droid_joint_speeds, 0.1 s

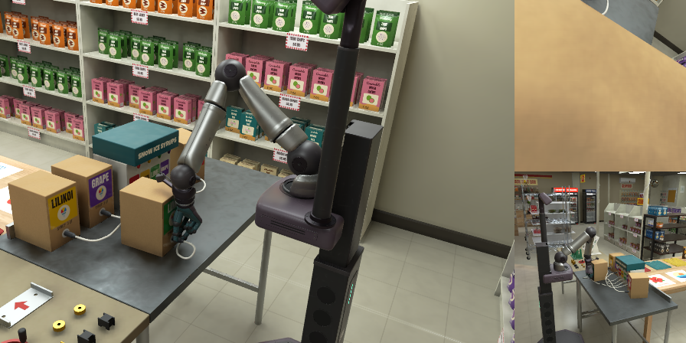R joints -2 53 39 114 115 -47 4, 396 198 45, 12 43 -90, -9 -89 -44, 11, tips 7 35 123, 24 59 126, 6 62 125, -10 43 56, -22 42 51. Torso joints 787. Base. Camera -364 1262 885, 38 -83 -41, -89 -45 9

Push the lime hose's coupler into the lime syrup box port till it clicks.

[-0.01, -0.01, 0.00, 0.03, -0.01, 0.01, 0.03, 1.00, -0.017, -0.072, 0.011, 0.012, 0.050, 0.010, 0.003, 0.040, 0.010, 0.000, 0.000, 0.000, 0.000, 0.000, 0.000, 0.000, 0.000, 0.000, 0.00]
